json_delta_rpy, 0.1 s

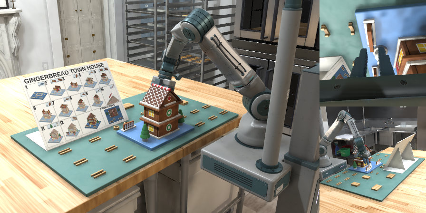R 515 106 1002, -1 37 -93, -100 -2 0, 19. Base. Camera -483 1089 1547, 66 -66 -37, -71 -71 0

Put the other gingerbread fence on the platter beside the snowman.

{"arm": {"position": {"x": -11.2, "y": -10.2, "z": 21.5}, "grip": 0.53}}
